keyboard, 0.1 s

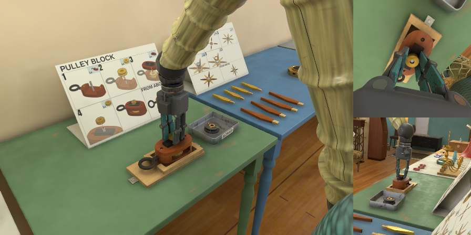R -15 475 717, 0 100 0, 82 0 -57, 27. Camera 569, -1 50 87, 100 1 0

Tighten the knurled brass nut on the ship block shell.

> e10 x26
